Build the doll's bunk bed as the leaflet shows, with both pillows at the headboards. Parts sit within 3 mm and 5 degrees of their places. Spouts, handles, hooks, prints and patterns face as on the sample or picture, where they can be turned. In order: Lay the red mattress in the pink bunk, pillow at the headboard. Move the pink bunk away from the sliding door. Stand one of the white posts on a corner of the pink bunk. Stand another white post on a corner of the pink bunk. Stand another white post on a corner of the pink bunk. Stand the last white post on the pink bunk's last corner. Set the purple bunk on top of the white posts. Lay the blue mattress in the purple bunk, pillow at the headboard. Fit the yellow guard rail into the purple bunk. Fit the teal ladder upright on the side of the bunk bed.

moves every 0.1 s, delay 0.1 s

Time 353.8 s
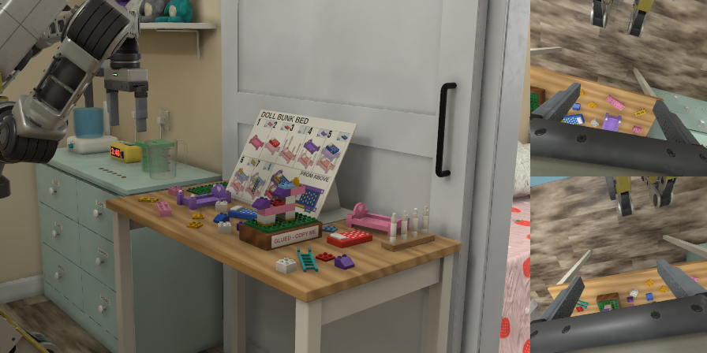C512 R426546601500600500434500575110e433493529 L397542657500600500434500575110e338500696

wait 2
R502499499500501500500
R504498498501502500500
R507497496502503499500e497502493
R510497495502504499500e495502490
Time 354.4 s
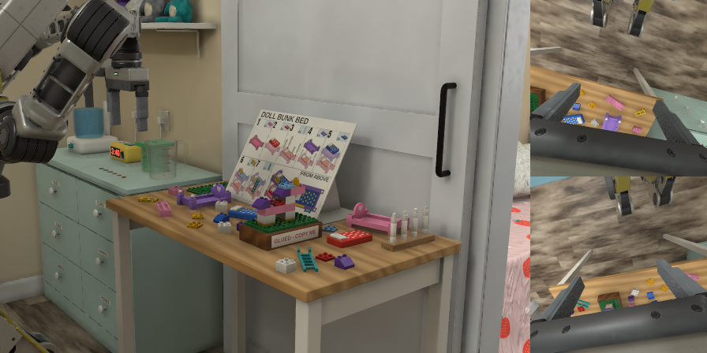C512 R427545601500600501435499576110e433493529 L397542657500600500434500575110e338500696

R512496493503505499500e495503488
R514495491503506500500e495505485
R516494489504507500500e494506484
R518494488505508499500e493509482
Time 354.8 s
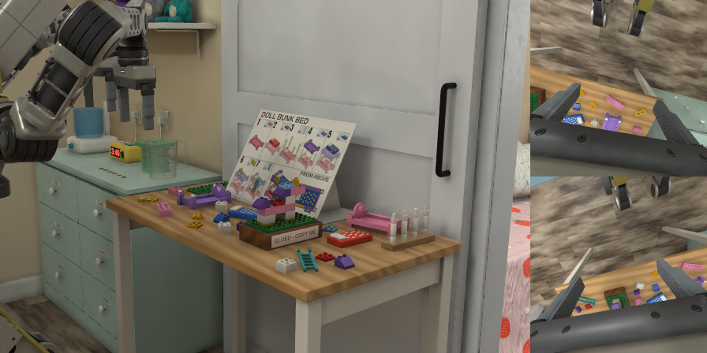C512 R433543597501600505441496581110e431495523 L397542657500600500434500575110e338500696

R519494486505509499500e493511480
R520495483506509500500e493513479
R521496482506510501500e493514478
R521497481507510502500e494517479
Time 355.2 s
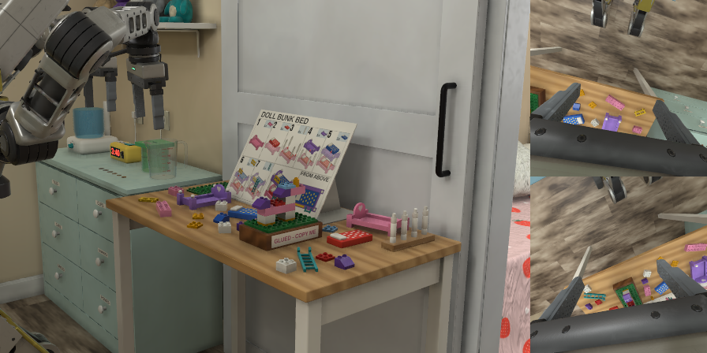C512 R441541591502599514453489587110e428499515 L397542657500600500434500575110e338500696

R521499480507509502500e494520479
R521501479507509502500e495522479
R520504480508508503500e497524481
R519507481508507504500e499527483
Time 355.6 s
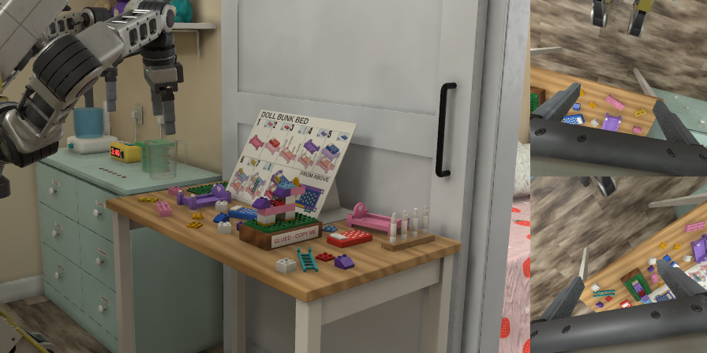C512 R451541583501597525466477591110e426508506 L397542657500600500434500575110e338500696

R518510483507506505500e502529486
R516513486507505505500e503529489
R515515490507504505500e505530491
R514517493507503506500e508530495
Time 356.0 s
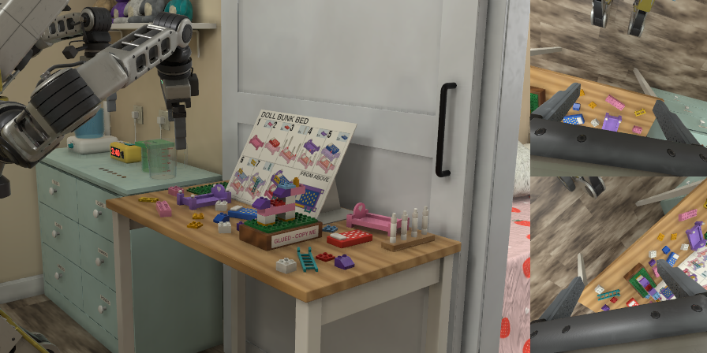C512 R459546576496593537476463590110e427524498 L397542657500600500434500575110e338500696

R513519497505501506500e511529499
R512520502504499506500e514527503
R510520507503497505500e516525506
R509519510503496504500e518523509
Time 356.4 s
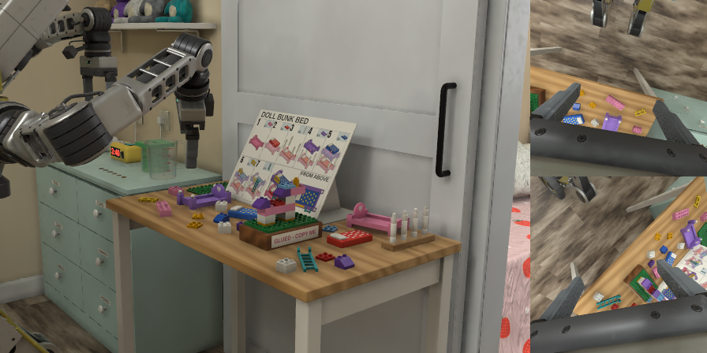C512 R464554576488589543480455587110e431533498 L397542657500600500434500575110e338500696

R507518514502495504500e518520511
R506517516500495503500e519515514
R505516518498494502500e519512517
R504513519497493501500e520509519
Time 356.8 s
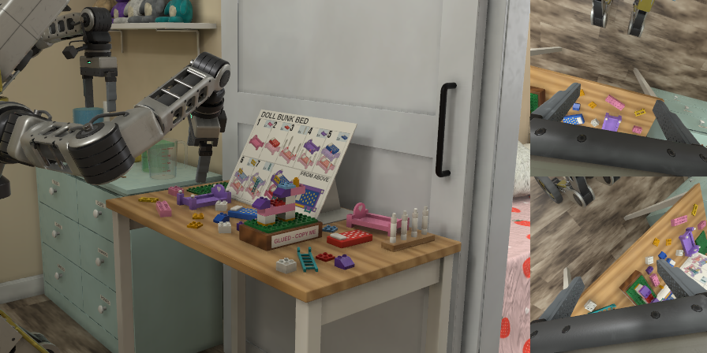C512 R466561582480588544476452585110e438542503 L397542657500600500434500575110e338500696

R504512519496493500500e518503519 Le500498500
R504510518495493498500e517498519 Le500500499
R505507519494492497500e517494521 Le500501499
R505505517493493496500e515492521
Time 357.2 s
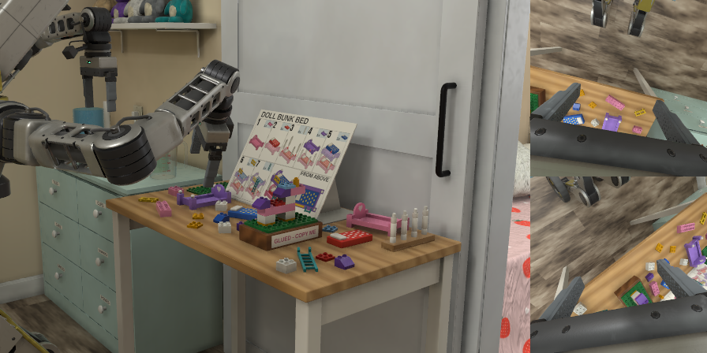C512 R468566590477590536466458584110e446544511 L397542657500600500434500575110e338499696

R505504513493494496500e512489519
R505502510493495495500e509485516
R506500509492496494500e508483516
R507499507492497494500e507486515
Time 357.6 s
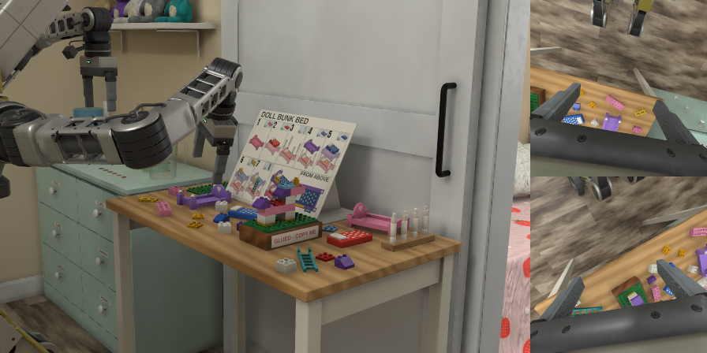C512 R470567595480595524456469585110e451539520 L397542657500600500434500575110e338500696

R508498504492497494500e505485513
R508496502493498494500e503483511
R508495501493498494500e501482509
R508495500493499494500e501485509
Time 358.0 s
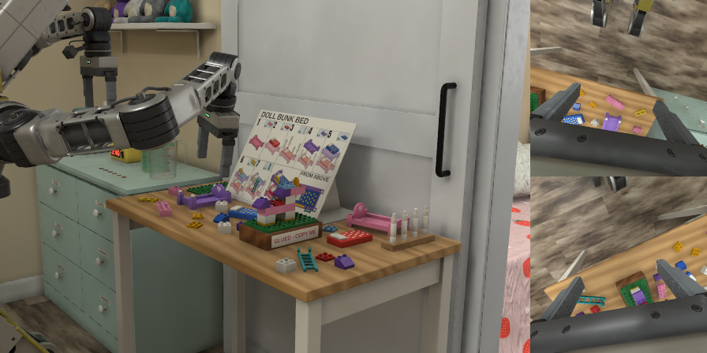C512 R474566597488599512451483586110e454532525 L397542657500600500434500575110e338499696

R508495499494499494500e500487507
R507495498495500495500e499488505
R506495497496500496500e499490504
R505496497496500496500e499492503
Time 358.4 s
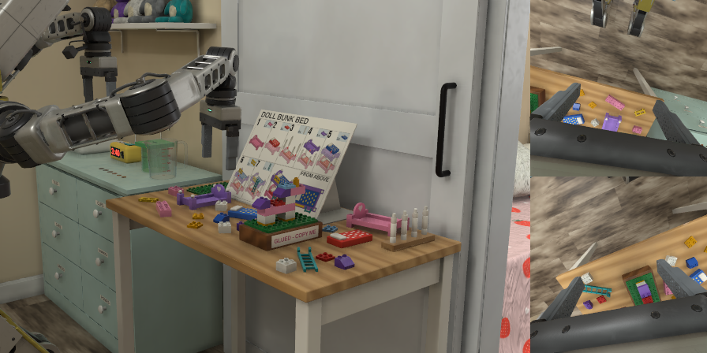C512 R477564597496600504449495586110e454526529 L397542657500600500434500575110e338500696

R504497498497500497500e499493503
R502498499498500498500
hold
hold
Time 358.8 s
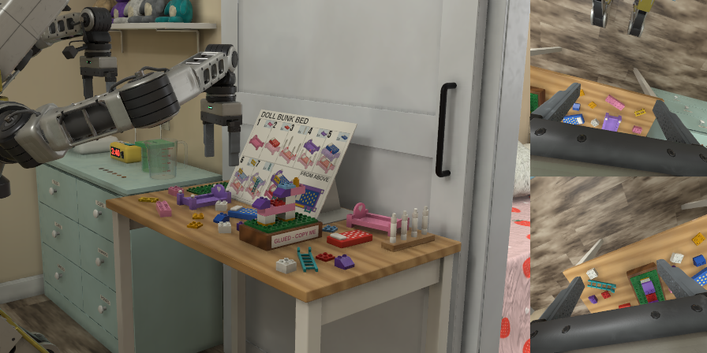C512 R478563596500600500449500586110e453523530 L397542657500600500434500575110e338500696

hold
B501500497
B504500489
R501500500 B507500478
B510500467
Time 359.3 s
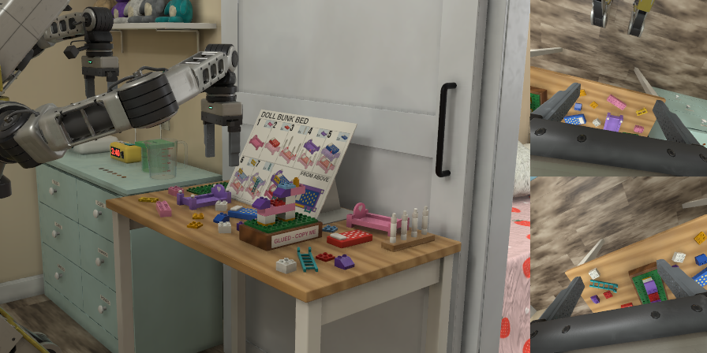C512 R479562592500600500452500588110e452523527 L400542656500600500436500577110e342500697

R500500499 B513499457
R500500499 L501500499 B516499448
B519499441
B521499434
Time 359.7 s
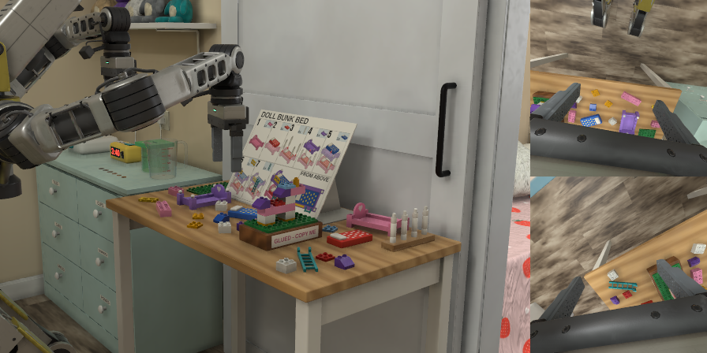C512 R483562578500600500463500593110e449523519 L412542651500600500446500584110e356500699

R500500499 B523499428
B524498424
B525498421
B525498419
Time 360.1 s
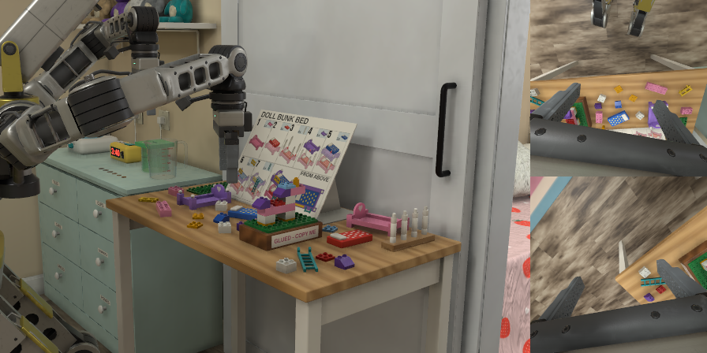C512 R485562554500600500484500599110e439523504 L432542640500600500466500594110e386500699

R500500500500501500500 B525498419
B525498420
B524498423
B523499427
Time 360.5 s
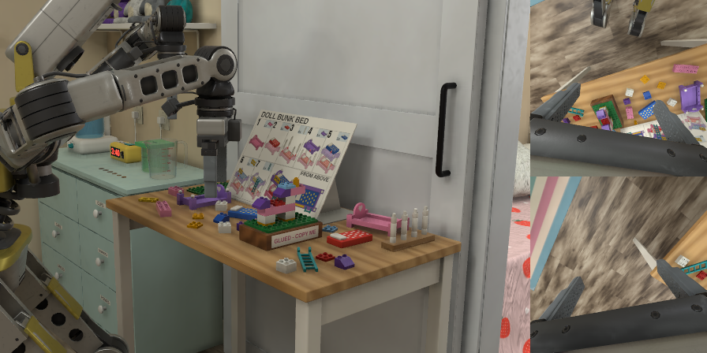C512 R480562527500600500509500600110e424523489 L450542623500600500489500599110e420500691

B521499433
B519499439
B516499447
R500500501 B514499456
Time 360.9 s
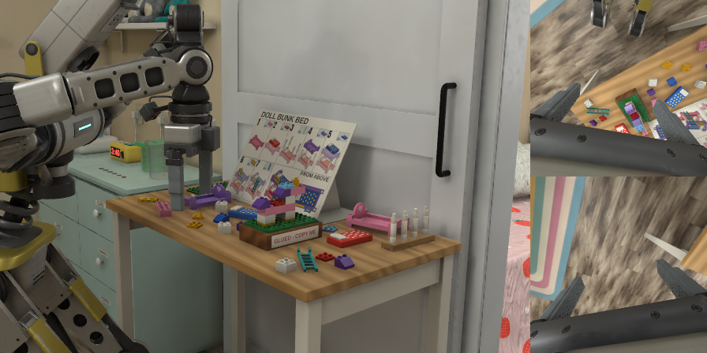C512 R471563504500600500530500595110e406523478 L462542605500600500510500599110e451500675

B511500465
L500500501 B508500475
R500500500500499500500 B504500486
R501500501 B502500497
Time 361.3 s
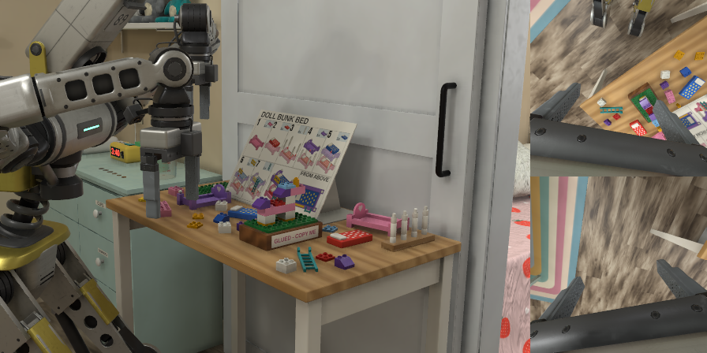C512 R467563497500600500537500593110e399523476 L465542598500600500518500598110e460500669

B502500507
B504500516
B507500526
L500500501 B510500536
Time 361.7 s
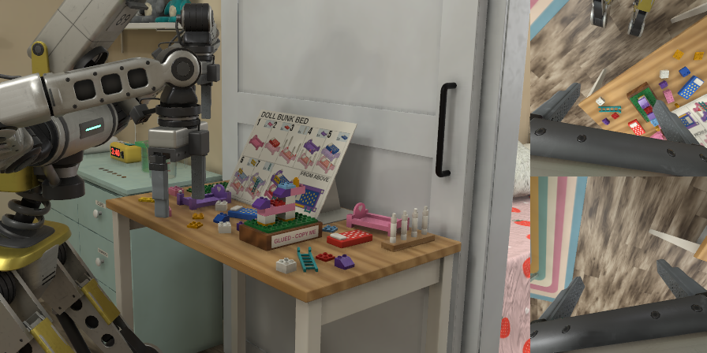C512 R471563499500600500534500594110e403523476 L466542601500600500515500599110e459500671

B513500544
R501500501 B515501552
B517501559
B519501566
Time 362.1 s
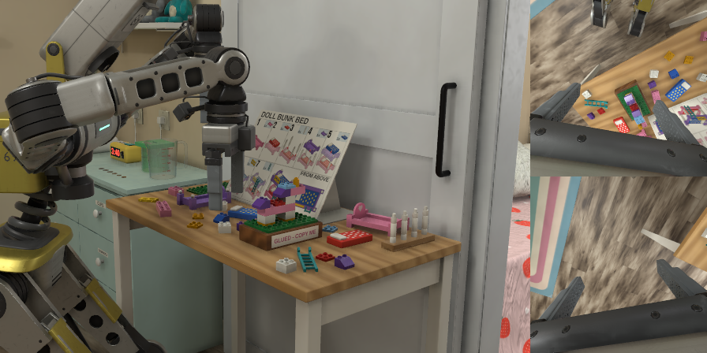C512 R491563513500600500520500598110e424523480 L471542612500600500501500600110e455500680

B520501572
L501500501 B521502576
R500499501 L500500501 B522502579
B523502581
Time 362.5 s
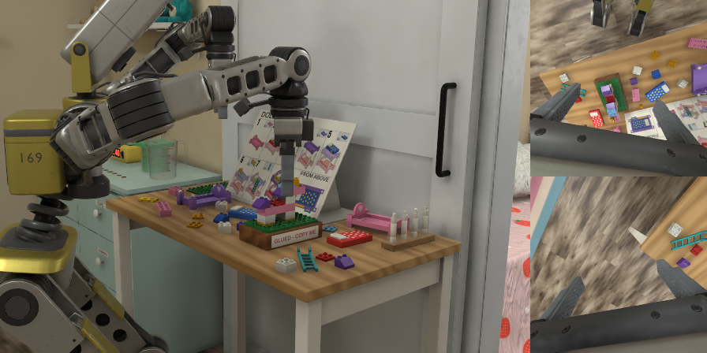C512 R516563538500600500499500600110e457523491 L476542631500600500480500598110e445500693

B523502582
B522502582
B522501581
R500500500 B522501578
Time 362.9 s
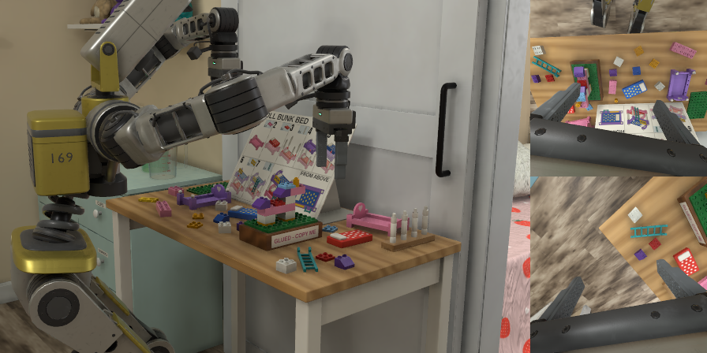C512 R537562573500600500474500597110e492523513 L475542653500600500456500590110e431500706

B521501574
B519502569
B517502564
B516501557
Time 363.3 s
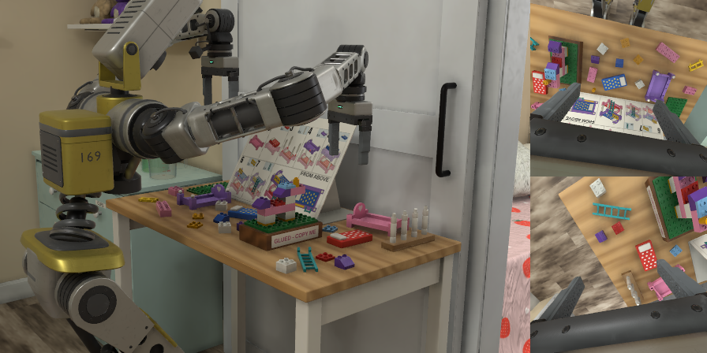C512 R549562607500600500454500589110e518523539 L471542672500600500438500578110e416500714

R500500499 B514500549
B511500541
B509500532
B506500523
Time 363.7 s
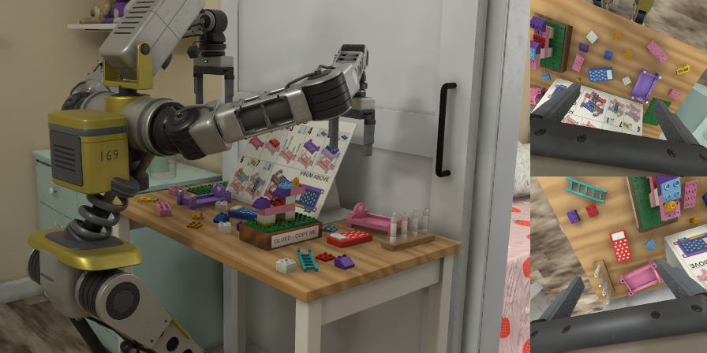C512 R552563630500600500442500582110e532523560 L466542683500600500428500569110e404500717

R500500499 B504500513
R500500498 L501500499
hold
hold
